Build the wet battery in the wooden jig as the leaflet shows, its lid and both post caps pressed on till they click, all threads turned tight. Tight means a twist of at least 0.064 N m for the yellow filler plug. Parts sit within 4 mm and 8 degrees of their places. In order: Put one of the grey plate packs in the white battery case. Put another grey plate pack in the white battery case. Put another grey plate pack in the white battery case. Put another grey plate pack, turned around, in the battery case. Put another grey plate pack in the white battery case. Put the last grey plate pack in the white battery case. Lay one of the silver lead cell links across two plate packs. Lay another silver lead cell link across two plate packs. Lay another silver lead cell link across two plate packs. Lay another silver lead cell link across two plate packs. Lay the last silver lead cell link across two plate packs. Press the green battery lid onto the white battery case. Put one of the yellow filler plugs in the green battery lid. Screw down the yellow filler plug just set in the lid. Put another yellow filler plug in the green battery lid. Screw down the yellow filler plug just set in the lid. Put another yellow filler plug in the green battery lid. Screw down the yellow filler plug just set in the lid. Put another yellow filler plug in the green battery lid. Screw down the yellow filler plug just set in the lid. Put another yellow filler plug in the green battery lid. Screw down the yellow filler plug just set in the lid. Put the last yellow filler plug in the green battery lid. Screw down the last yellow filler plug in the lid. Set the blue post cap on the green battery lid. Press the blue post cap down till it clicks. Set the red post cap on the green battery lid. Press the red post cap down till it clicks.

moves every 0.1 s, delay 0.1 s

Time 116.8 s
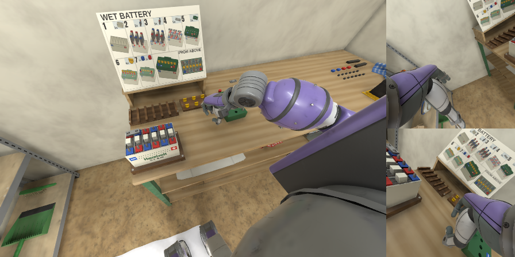C553 R521602339500600500442500581015t518526606i517568608m506543574r490541566e605560290 L381568248500600500546500411096t515512623i521394624m504394625r487393622e403569171 E473553

R537508511500496500500e519476481
R538508510500496500500e513497475
R542508511500496500500
R547510513500495500500
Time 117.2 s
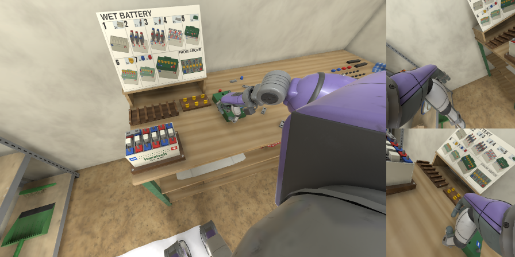C553 R538604343500600500437500577015t518526606i517568608m506543574r490541566e614549281 L381568248500600500546500411096t515512623i521394624m504394625r487393622e403569171 E473553

R552511514500494499500
R554511514500494499500
R554511515500494499500
R552511515500494499500
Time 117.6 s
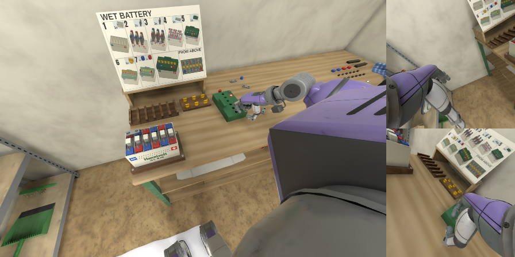C553 R559609349500600500431500572015t518526606i517568608m506543574r490541566e617553271 L381568248500600500546500411096t515512623i521394624m504394625r487393622e403569171 E473553

R552511515500494499500
R553511515501494500500
R554511515501494500500
R552512514500494499500
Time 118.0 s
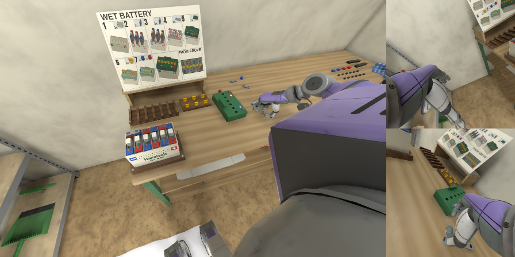C553 R582613355499600500425500566015t518526606i517568608m506543574r490541566e616555270 L381568248500600500546500411096t515512623i521394624m504394625r487393622e403569171 E473553

R550513514500494499500
R542515512500496499500
R531516509500497499500
R519514505
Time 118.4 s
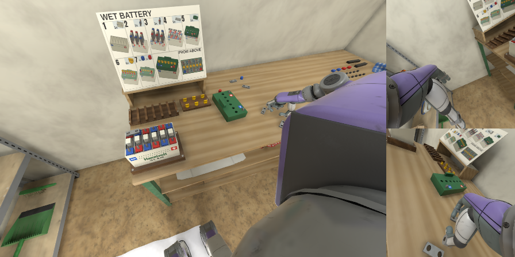C553 R603619361499600500420499560015t518526606i517568608m506543574r490541566e613556279 L381568247500600500546500411096t515512623i521394624m504394625r487393622e403569171 E473553

R509510502
R503506500
hold
hold
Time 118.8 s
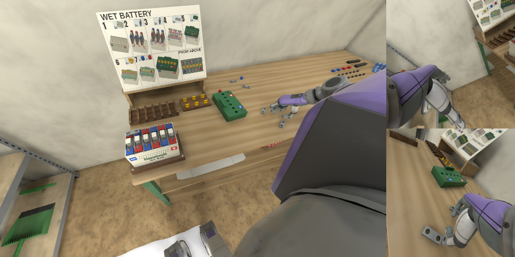C553 R608624362499600500419500559015t518526606i517568608m506543574r490541566e610558283 L381568248500600500546500411096t515512623i521394624m504394625r487393622e403569171 E473553

hold
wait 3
R501500498e502496499
R502500495
R504501490
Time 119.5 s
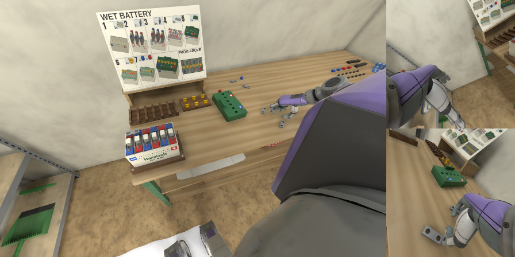C553 R608624362500600500419500559015t518526606i517568608m506543574r490541566e611557283 L381568248500600500546500411096t515512623i521394624m504394625r487393622e403569171 E473553

R506501485500501500500
R508500482500502500500
R507500483500502500500
R505500487
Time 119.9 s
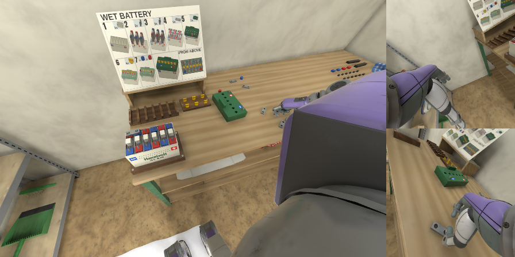C553 R610624356500600500420500560015t518526606i517568608m506543574r490541566e613557277 L381568248500600500546500411096t515512623i521394624m504394625r487393622e403569171 E473553

R503500493
hold
R501500499
hold
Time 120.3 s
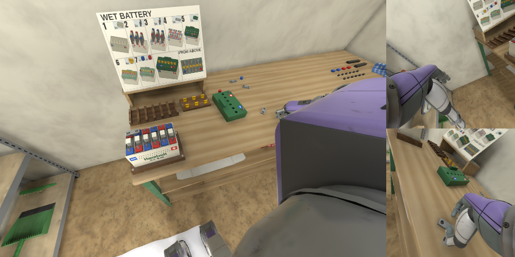C553 R612624353500600500420500561015t518526606i517568608m506543574r490541566e615557273 L381568248500600500546500411096t515512623i521394624m504394625r487393622e403569171 E473553

hold
hold
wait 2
R499507500500501500500
R499514500
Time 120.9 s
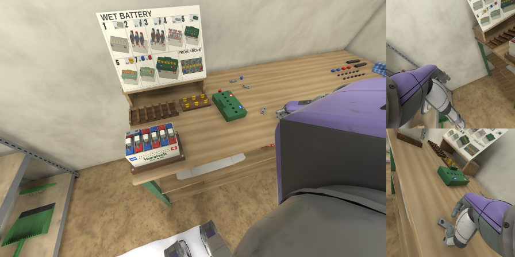C553 R612624353500600500420500561015t518526606i517568608m506543574r490541566e615557273 L381568248500600500546500411096t515512623i521394624m504394625r487393622e403569171 E473553

R500516500
R500514500
R500510500
hold
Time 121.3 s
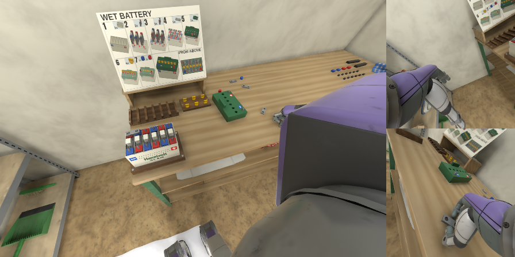C553 R612631352500600500421500561015t518526606i517568608m506543574r490541566e613560274 L381568248500600500546500411096t515512623i521394624m504394625r487393622e403569171 E473553

hold
Rt500503500i500497500
Rt500505500i500495500
hold
Rt500503500i501495500
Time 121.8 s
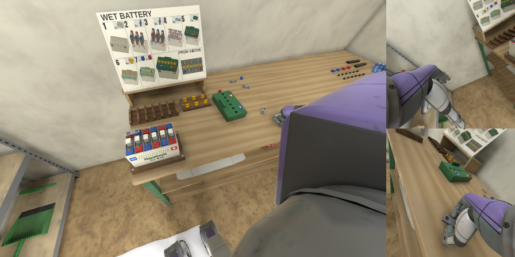C553 R612631353500600500421500561010t518529606i518565608m506543574r490541566e613560274 L381568248500600500546500411096t515512623i521394624m504394625r487393622e403569171 E473553

Rt500502500i501495500
Ri501495500
Rt500498500i500499500
Rt500501499i500498499m500500499r500500499
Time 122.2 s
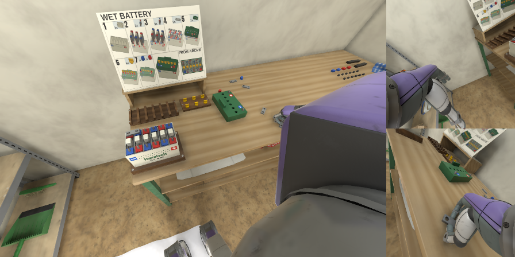C553 R612631353500600500421500561007t518530607i518561608m506543574r490541566e613560274 L381568248500600500546500411096t515512623i521394624m504394625r487393622e403569171 E473553

Rt500503498i500497498m500500497r500500497
hold
Rt501505498i501495498m500500497r500500497
Rm500500497r500500497
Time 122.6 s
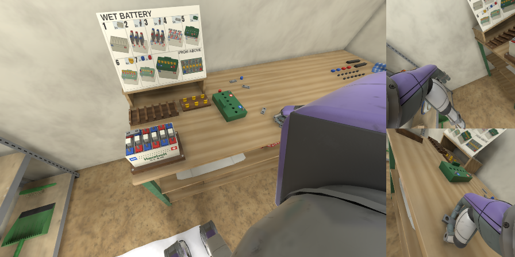C553 R612631352500600500421500561006t518531606i518561607m506543571r490541563e613560274 L381568248500600500546500411096t515512623i521394624m504394625r487393622e403569171 E473553

Rm500500497
R500499500m500500497r500500497
R499496500
R497491500t499503499m500500497r500501497
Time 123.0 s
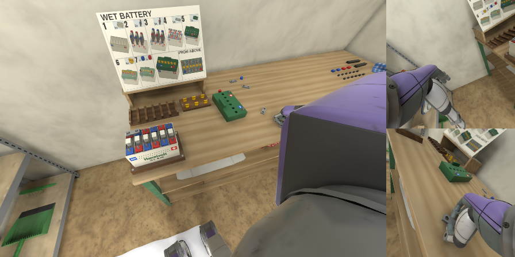C553 R612631352500600500421500561005t519532606i518561608m506543567r490541560e613560274 L381568248500600500546500411096t515512623i521394624m504394625r487393622e403569171 E473553

R490484498500501500500
R481478496500503500500
R469477493500504500500t500503498m500501498r500501498
R458478492500505500500
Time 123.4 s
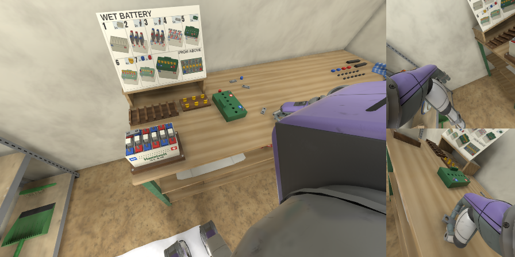C553 R606623351500600500423500563005t518532606i518561608m506543565r490542557e615558270 L381568248500600500546500411096t515512623i521394624m504394625r487393622e403569171 E473553

R450482490500506500500
R447486489500506501500
R445487489500506501500e504492493
R446487490500506501500e504489499
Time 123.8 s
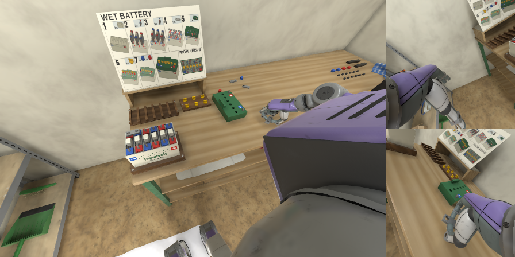C553 R585616347501600500428500570006t518532606i518561608m506544563r490542556e618555262 L381568248500600500546500411096t515512623i521394624m504394625r487393622e403569171 E473553

R445487489500507501500
R446487489500507501500
R446487489500506501500
R446487489500506501500
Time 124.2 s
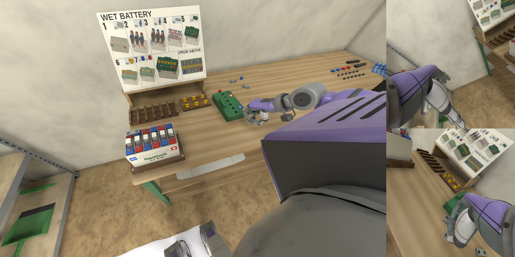C553 R561611343500600500435500576006t518532606i518561608m506544563r490542556e619551264 L381569248500600500546500411096t515512623i521394624m504394625r487393622e403569171 E473553

R446488490499507500500
R448488490499507500500
R461490493500505501500
R476494495500503501500
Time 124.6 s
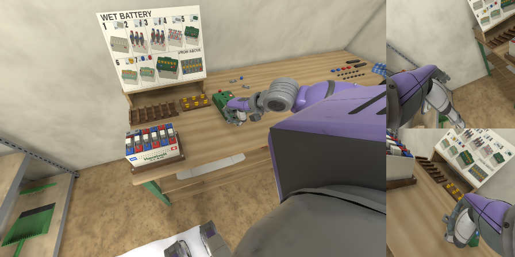C553 R539606338501600500442501582006t518532606i518561608m506544563r490542556e616548277 L381569248500600500546500411096t515512623i521394624m504394625r487393622e403569171 E473553

R481496496500502501500
R482496496500502501500e492479524
R483496497500503500500e492489520
R483495497500503500500e490509513
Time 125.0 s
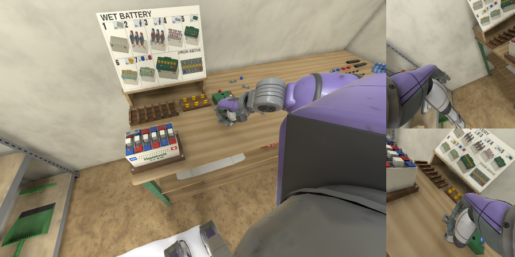C553 R531604337500600500445500584006t518532606i518561608m506544563r490542556e613541287 L381568248500600500546500411096t515512623i521394624m504394625r487393622e403569171 E473553

R473493495500504501500e482548507
R460491492500504501500e466572510
R450489490500505500500e449572519
R446487490500505500500e439555526
